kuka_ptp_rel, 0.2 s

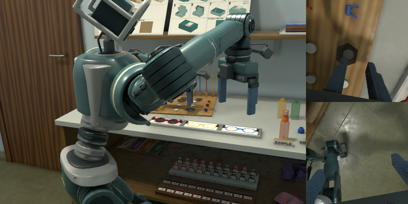R joints 36 117 -9 125 -54 100 -152, 252 -386 1088, 0 0 -100, -2 -100 0, 110. L joints 85 47 -89 87 -93 88 -5, 515 264 865, -1 0 -100, -70 -71 1, 31. Torso joints 331. Base. Camera -291 -1014 1365, 40 86 -31, 90 -44 -5

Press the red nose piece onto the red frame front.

L: PTP_REL {A1 -0.16, A2 -6.92, A3 0.50, A4 -15.19, A5 0.10, A6 -0.33, A7 -7.54}
